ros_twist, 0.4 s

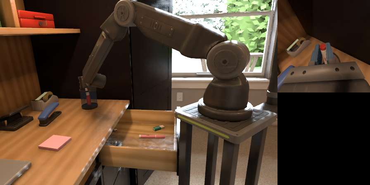R 661 142 263, 98 -4 -19, -4 -100 0, 15. Camera -276 460 486, 79 -54 -29, -57 -82 -4

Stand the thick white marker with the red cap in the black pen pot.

twist: {linear: {x: 0.000, y: -0.001, z: -0.012}, angular: {x: 0.00, y: 0.00, z: 0.00}}
gripper: {position: 0.027}
